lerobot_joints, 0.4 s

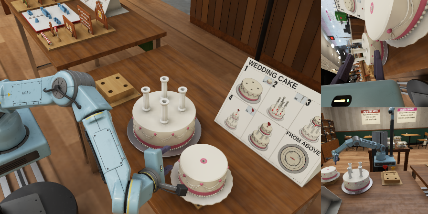R joints 51 64 -40 72 56 124 76, 437 -539 163, 87 32 -37, -20 -46 -87, 50. Torso joints 452. Camera 114 -970 854, 43 63 -65, 82 -57 -1
{"j1.pos": 51.1, "j2.pos": 63.5, "j3.pos": -39.8, "j4.pos": 72.5, "j5.pos": 56.5, "j6.pos": 123.5, "j7.pos": 76.2, "grip.pos": 70, "t1.pos": 452.1}

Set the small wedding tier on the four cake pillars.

{"j1.pos": 56.5, "j2.pos": 71.8, "j3.pos": -39.1, "j4.pos": 66.9, "j5.pos": 68.4, "j6.pos": 127.0, "j7.pos": 85.1, "grip.pos": 70, "t1.pos": 452.8}
